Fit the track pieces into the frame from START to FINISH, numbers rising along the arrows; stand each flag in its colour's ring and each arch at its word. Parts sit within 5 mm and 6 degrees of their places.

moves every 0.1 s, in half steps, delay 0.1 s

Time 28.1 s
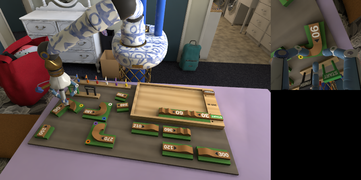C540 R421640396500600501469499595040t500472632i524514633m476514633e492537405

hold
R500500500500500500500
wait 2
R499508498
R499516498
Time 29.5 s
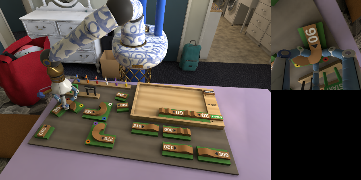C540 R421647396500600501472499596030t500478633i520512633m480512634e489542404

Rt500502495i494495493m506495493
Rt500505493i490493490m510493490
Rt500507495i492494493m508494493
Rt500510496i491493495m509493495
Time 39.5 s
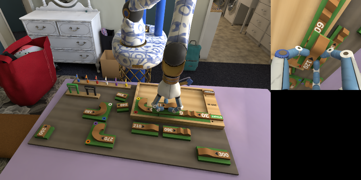C540 R535630376501600499485499401028t500474633i516511632m484511632e547515434

R486528580e496478520
R491530556e498492507
R493522536e499498503
hold
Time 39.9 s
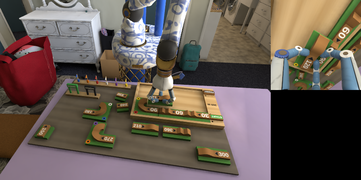C540 R532635391500600500485500401027t500473633i516510632m484511632e546508439

R499502504
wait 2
R498500501
R498504501498502501500
R499508503497504503500i498492497m503491496
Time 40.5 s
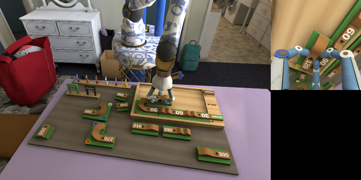C540 R532636392500600501486501401027t500473633i516510632m484511632e546509439

R501510502497502503500
R500510500
R500510500
R500510500
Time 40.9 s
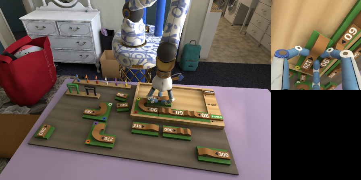C540 R532638392499600499484499401027t500473633i516510632m484511632e547510439

R500512500
R499512498
R497510499
R497510499
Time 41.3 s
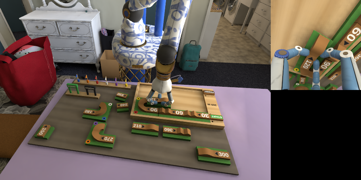C540 R532641392498600499484498401027t500473633i516510632m484511632e547511437

R497510499
R497508499
R498506501
hold
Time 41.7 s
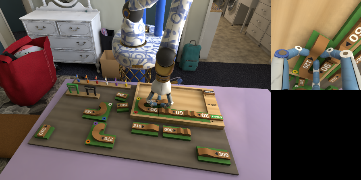C540 R532643392499600499484499401027t500473633i516510632m484510632e547512436

hold
Rt500508496i498496498m503495497
R500500500t500503499i500498499m501498499
Rt500499500i501500500m499500500
Rt500498500i501500500m499500500
R500498500t500498500i502501500m498501500
R500494500t500498500i503501500m497501500
R498486501t500495500i507504500m492504500
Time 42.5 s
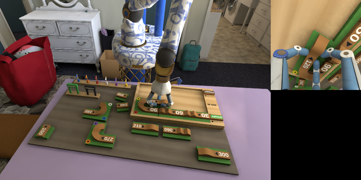C540 R531643392499600499484499401031t500471633i517511632m483511632e547513436

R498474501t500494501i509504500m491504500
R493458498500498500500t500498500
R486446496500494500500t500502499
R465456490500488500500t500503499
